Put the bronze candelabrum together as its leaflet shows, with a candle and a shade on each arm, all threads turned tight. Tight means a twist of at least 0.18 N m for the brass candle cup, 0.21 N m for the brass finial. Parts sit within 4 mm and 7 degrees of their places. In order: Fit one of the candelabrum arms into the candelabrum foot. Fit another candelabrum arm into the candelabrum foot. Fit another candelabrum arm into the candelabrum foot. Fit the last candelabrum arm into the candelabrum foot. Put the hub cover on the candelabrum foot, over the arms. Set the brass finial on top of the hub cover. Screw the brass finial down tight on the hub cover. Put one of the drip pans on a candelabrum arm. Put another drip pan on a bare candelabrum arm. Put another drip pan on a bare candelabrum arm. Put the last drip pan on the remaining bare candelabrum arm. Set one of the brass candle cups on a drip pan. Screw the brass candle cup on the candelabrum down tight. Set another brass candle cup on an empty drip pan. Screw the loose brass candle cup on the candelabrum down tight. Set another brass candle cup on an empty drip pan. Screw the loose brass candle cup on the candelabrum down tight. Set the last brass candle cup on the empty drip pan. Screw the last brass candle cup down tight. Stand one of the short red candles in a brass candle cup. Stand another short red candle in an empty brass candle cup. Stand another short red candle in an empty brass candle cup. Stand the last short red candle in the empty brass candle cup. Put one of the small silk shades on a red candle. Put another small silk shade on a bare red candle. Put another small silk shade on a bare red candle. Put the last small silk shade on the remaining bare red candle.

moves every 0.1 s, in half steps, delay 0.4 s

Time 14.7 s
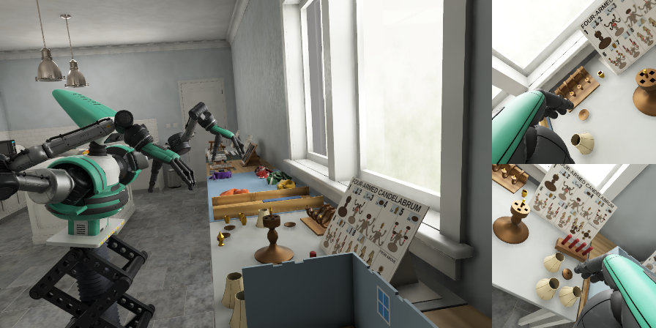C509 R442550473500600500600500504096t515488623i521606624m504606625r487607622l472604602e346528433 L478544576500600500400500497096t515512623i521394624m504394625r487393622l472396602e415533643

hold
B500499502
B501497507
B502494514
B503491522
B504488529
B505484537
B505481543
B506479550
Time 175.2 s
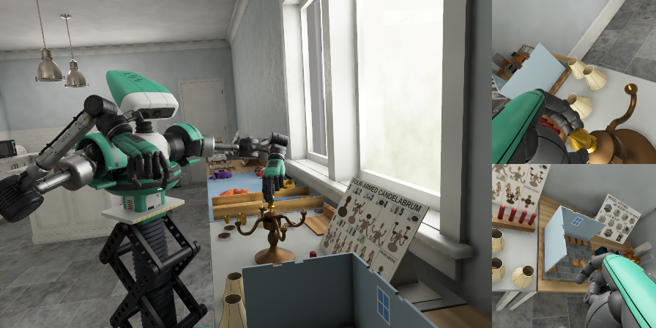C509 R439540436500600500593500462040t515509617i515585618m506543574r490540566l478539559e349543445 L517578526499600499531501595023t514473624i524435626m506436625r490458556l478458551e500544626

L498506501
L498504501
L500506500
L500506500
L500508500
L498508501
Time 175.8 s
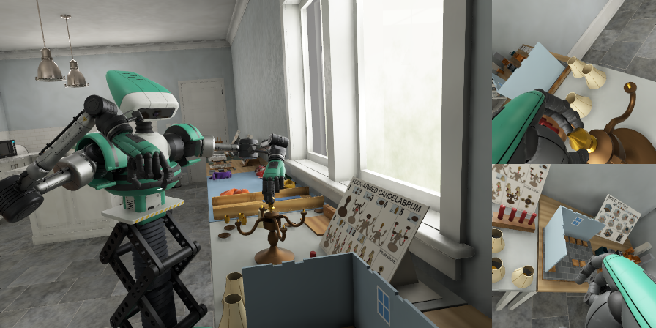C509 R439540436500600500593500462040t515509617i515585618m506543574r490540566l478539559e349543445 L516579526499600499531501595023t514473624i524435626m506436625r490458556l478458551e500544626

hold
hold
L500500500500506500500
L500500500500518500500
L500500500500544500500
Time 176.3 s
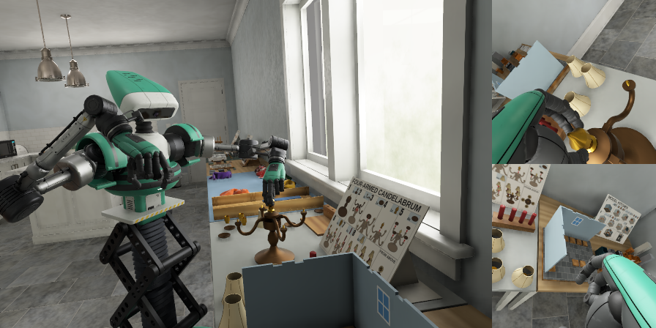C509 R439540436500600500593500462040t515509617i515585618m506543574r490540566l478539559e349543445 L517581526499600499531501595023t514473624i524435626m506436625r490458556l478458551e499545626

L500500500500570500500e510500443
L500500500500584500500t502490498i498508498r499499500
L500500500500588500500
L501500502500586500500
L501502502500580500500t500493498i499506498m500502499
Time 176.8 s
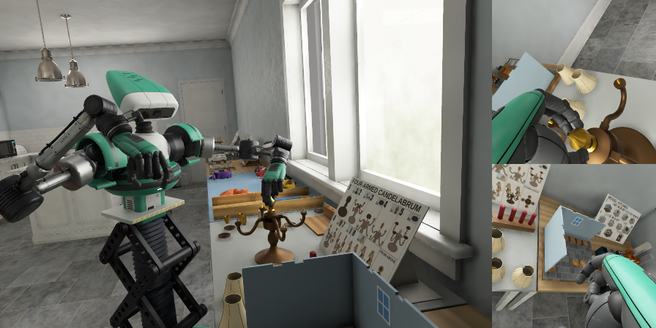C509 R439540436500600500593500462040t515509617i515585618m506543574r490540566l478539559e349543445 L516581526499600499557501582023t515473624i524435626m506436625r490458556l478458551e501546619

L501502502502556499500t500498500i500502500m500501500
L501500502502532499500t500501500i501500500m500499500
Lt500502500i500499500
L501502502500504500500t500502500i500499500m500498500
L501500502t500503500i500498500m500498500
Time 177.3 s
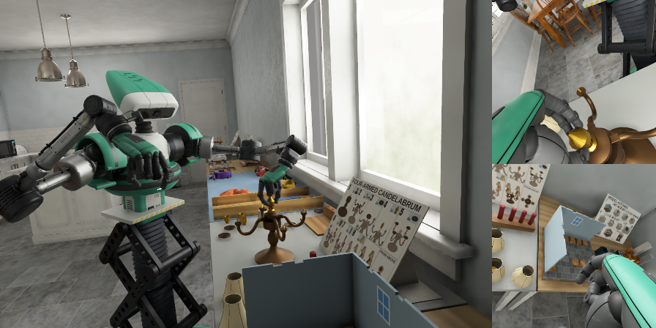C509 R439540436500600500593500462040t515509617i515585618m506543574r490540566l478539559e349543445 L516581525498600500596502527024t516473624i523434626m506435625r489457556l478458551e502544599

Lt500505500i500495500m500494500r500501501l500501501
Lt500504500i500495499r500500503l500500503
Li500498500r500501504l500501504
Lt499500500r501503504l501503504
L498498501499494498500i500501500r500502506l501502504e503494512
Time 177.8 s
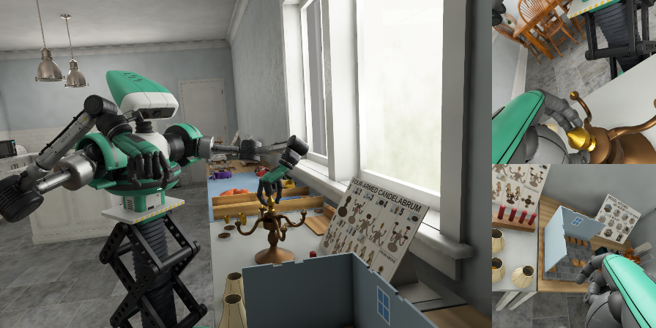C509 R439540436500600500593500462040t515509617i515585618m506543574r490540566l478539559e349543445 L516581526498600500598502521031t516477624i524430626m506431626r490458556l478459551e502544597

L497498502499480496500l501501504
L498500501499446496500
L500500500499412498500r500500502
L499500503498394501500r500500501e495508606
L499498503498390501500
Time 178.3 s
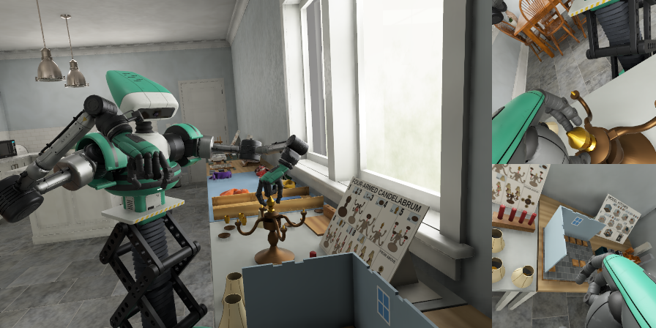C509 R439540436500600500593500462040t515509617i515585618m506543574r490540566l478539559e349543445 L516581526500600500596500527036t515479624i524428626m506427626r490460564l478461558e502543600

L498498501498388501500
L497498499498388501500
L497498499498392501500
L497498499500394500500
L499498498500396500500
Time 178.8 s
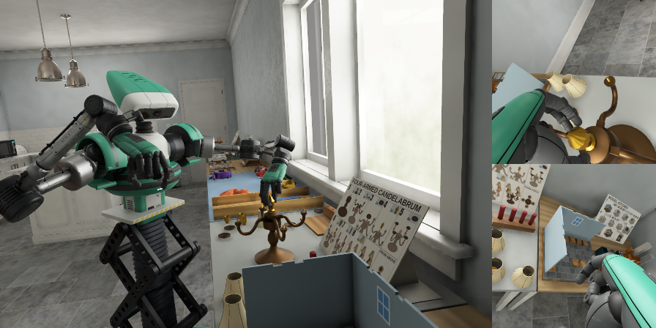C509 R439540436500600500593500462040t515509617i515585618m506543574r490540566l478539559e349543445 L517581526500600501540499592036t515479624i524428626m506427626r490460566l478461559e500545624

L499500498499396498500e504490492
L499500498500392500500
L502500499500390500500
L502500499500398500500
L502500499502410499500
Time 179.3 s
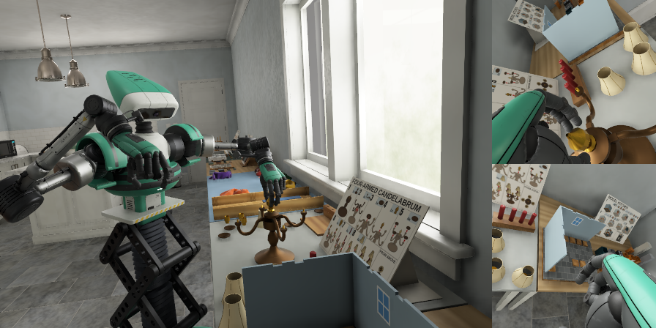C509 R439540436500600500593500462040t515509617i515585618m506543574r490540566l478539559e350543445 L516581526500600501449499586036t515479624i524428626m506427626r490460566l478461559e498542631

L500498500502434499500
L498498501502462499500e504496459
L500500500503484501500
hold
L498502501
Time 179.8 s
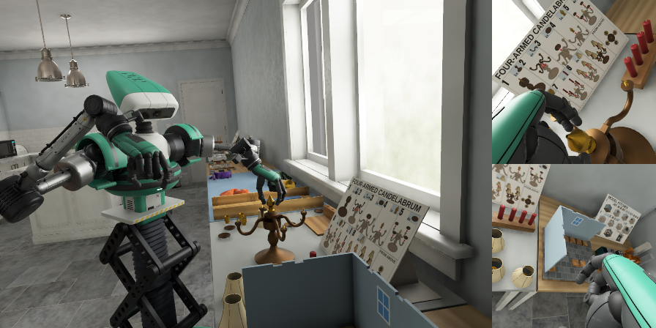C509 R439540436500600500593500462040t515509617i515585618m506543574r490540566l478539559e350544445 L516581526500600499402500521036t515479624i524428626m506427626r490460566l478461559e502544616

hold
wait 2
L498498501500486500500
L498498504500470500500t500497500i500503500m500503500
L498500501500464500500t500495500i500506500m500505500
L500500500500466500500t500495500m500505500
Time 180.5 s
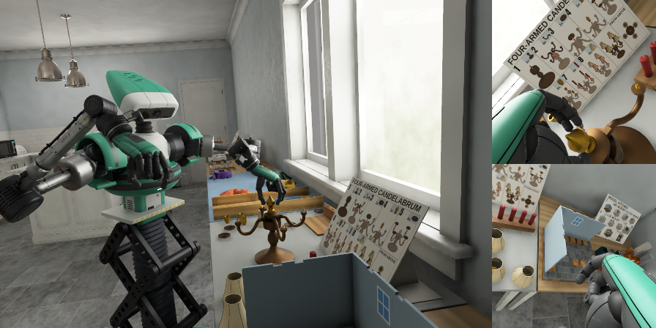C509 R439540436500600500593500462040t515509617i515585618m506543574r490540566l478539559e349543445 L516581526500600500401500514036t515479624i524428626m506427626r490460566l478461559e502543614

L500500500502478499500t500495500i500505500m500506500
Lt500499500i500501500m500501500
L498500501500506500500t501494499i499504499m500502499r500499499
L498500501500520500500t501488497i499506498m500504498r500500497l501500497
L501500502500552500500t502487496i499507498m500506497
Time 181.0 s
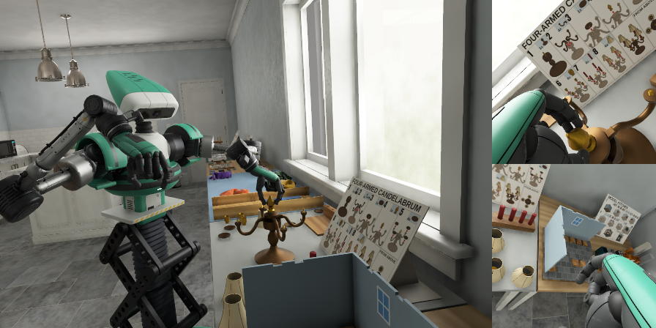C509 R439540436500600500593500462040t515509617i515585618m506543574r490540566l478539559e349543445 L516581526500600500401500489026t515474625i524433626m506433626r490460566l478461559e502545607

L501500502500584500500t501486497i499509498m500507498r500500497e496486582
L501498502498600501500t501485496i499509498m500507498r500500497l501499497
L498498501498604501500t501484496i499510498m500507498
L498500501498606501500t500485496r500500497l500499498
L500498500498606501500t500487496i499509497m500506498r500499497l500500498
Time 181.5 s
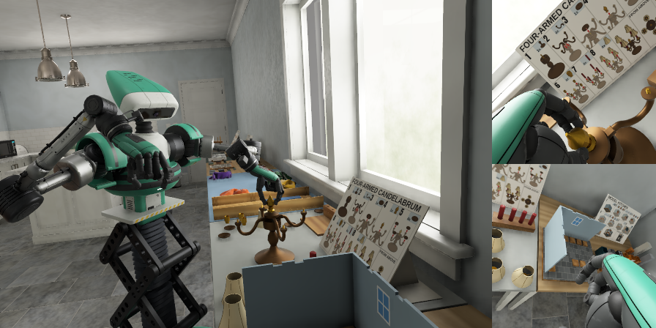C509 R439540436500600500593500462040t515509617i515585618m506543574r490540566l478539559e349543445 L516581526500600500401500513022t516472624i524434625m506435625r490460563l479461557e502543616

L500498500498606501500t500489497i499507498m500505498l500500498
L500498500497606499500t500491497i499506498m500504498r500499498l500499498
L500498500497606499500t500491498m500504499r500499498e504502488
L500498500498606501500
L502498499498604501500t500489497i498507498r500499499l500499499
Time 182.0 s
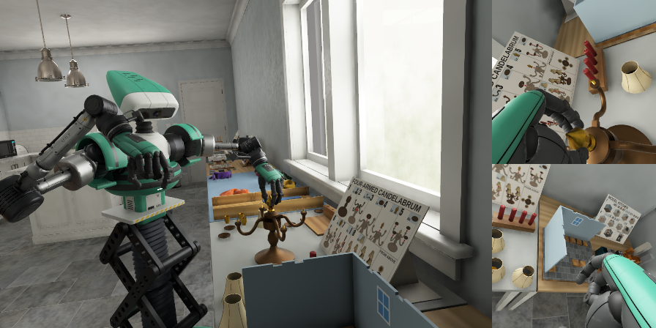C509 R439540436500600500593500462040t515509617i515585618m506543574r490540566l478539559e349543445 L516581526500600501451499587022t515472624i524435626m506435625r490460559l479460553e498542632

L502500499498604501500m500505498r500498499
L500498500500606500500
L500498500500606500500e512494401
L499498498500598500500
L500498500500584500500t500491498i499506499m500504499
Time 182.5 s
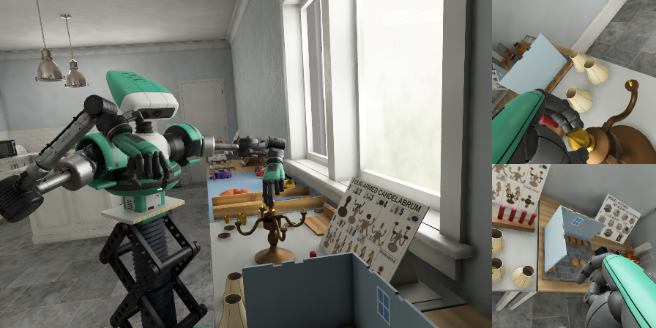C509 R439540436500600500593500462040t515509617i515585618m506543574r490540566l478539559e349543445 L516581526500600500541500591022t515472624i524434625m506435625r490458556l478459551e501544622

L500498500502558499500t500497500i500502500m500501500
L500498500502532499500t500501500i500499500m500499500
Lt500501500i500499500m500498500
L500500500499504498500t499501500i500498500m500498500
L500500500t499502500i500498500m500497500
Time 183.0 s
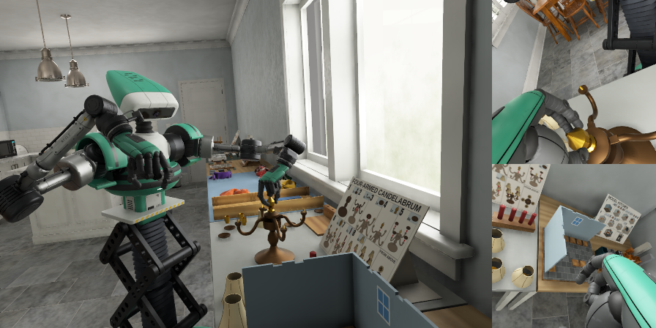C509 R439540436500600500593500462040t515509617i515585618m506543574r490540566l478539559e349543445 L516581526499600500595501530023t515472624i523434626m506435625r490457556l478458551e502543600

Lt500504500i500495500m500495500r500501501l500501501
Lr500501502
Lt500503500r500502506l501502505
L500500500500498500500r500501504l501501504
L501500502500492500500
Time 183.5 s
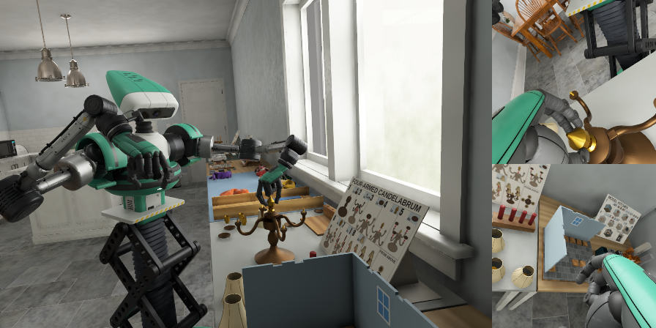C509 R439540436500600500593500462040t515509617i515585618m506543574r490540566l478539559e349543445 L516581526500600500598500521029t515475625i524431626m506431625r490457556l478458551e502543599

L501500502500482500500r500502503l501501503
L501498502500450500500r500502503
L498498501500416500500r500501503e503506584
L499500503500398500500m501500500l500500502
L499500503500396500500r500499502
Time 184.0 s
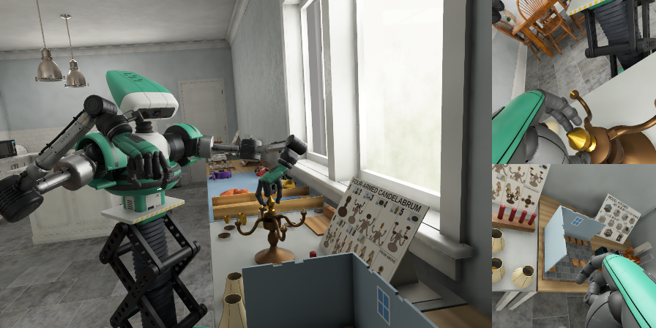C509 R439540436500600500593500462040t515509617i515585618m506543574r490540566l478539559e349543445 L516581526500600500597500525036t515479625i524428626m506428625r490459561l479460555e502543600

R498498501 L499498503498396501500
L498498501498396501500e484484582
L497500499498396501500
L497500499499396498500
L497498499499396498500
